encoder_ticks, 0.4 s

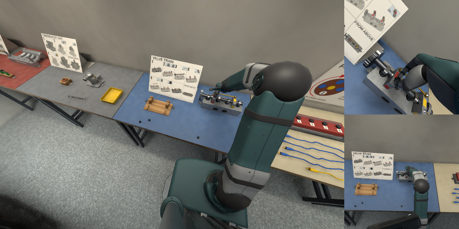R joints -2 31 107 6 0, 645 35 152, 0 0 -100, 100 4 0, 1, tips 16 35 124, 16 58 125, 6 44 63. Torso joints 702. Base. Camera 7 191 780, 52 14 -84, 26 -97 0
2026,2400,3262,2111,2046,1,16,35,124,16,58,125,6,44,63,702,0,0,2048

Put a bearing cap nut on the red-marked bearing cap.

2026,2414,3264,2095,2046,0,16,45,121,18,49,122,6,44,63,702,0,0,2048
